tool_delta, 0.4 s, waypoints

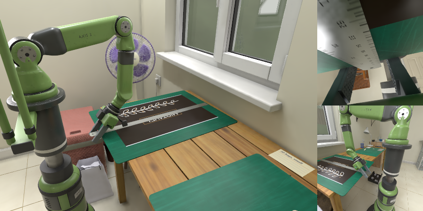R -286 531 756, -59 75 -32, 48 1 -88, 49. Camera 516, 0 44 90, 100 0 0

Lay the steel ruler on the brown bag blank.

R492501470500500500511
